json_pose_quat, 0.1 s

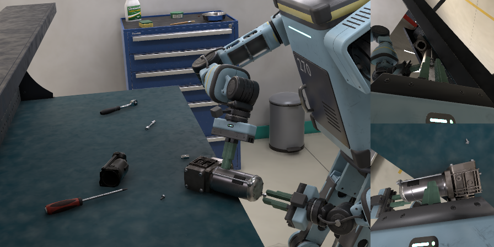R 372 83 85, 32 31 -90, 72 -69 2, 0. L 267 137 0, 71 -70 1, 58 58 -58, 14. Base. Camera 655 1385 697, -13 -93 -34, -99 15 -5
{"right": {"position": [0.372, 0.083, 0.085], "rotation": [0.081, -0.895, -0.383, -0.211], "gripper": 0.000}, "left": {"position": [0.267, 0.137, 0.000], "rotation": [0.545, 0.059, 0.700, -0.457], "gripper": 0.014}, "base": [0.000, 0.000, 0.000]}

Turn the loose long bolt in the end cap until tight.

{"right": {"position": [0.372, 0.083, 0.075], "rotation": [0.080, -0.897, -0.383, -0.205]}, "left": {"position": [0.267, 0.136, 0.001], "rotation": [0.432, -0.105, 0.691, -0.571], "gripper": 0.017}}
